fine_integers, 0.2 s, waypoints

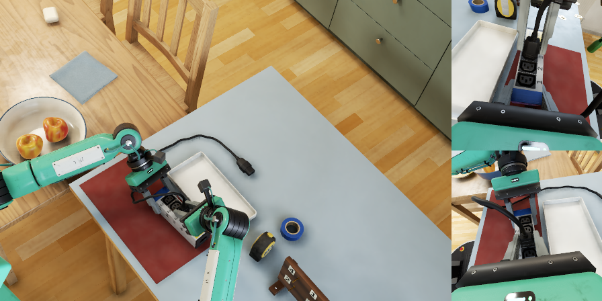R 652 -13 73, 5 73 -68, 100 -7 0, 29. L 652 53 24, -5 -73 -68, -100 7 0, 50. Camera -17 -537 1656, 47 30 -83, 66 -75 10
65226,-1264,7317,-18095,-16791,-7866,2923,65174,5329,2435,16685,-17891,7267,4999

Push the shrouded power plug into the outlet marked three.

65249,-1352,7514,-18034,-16716,-7881,5023,65156,5354,922,16855,-18014,7108,3951
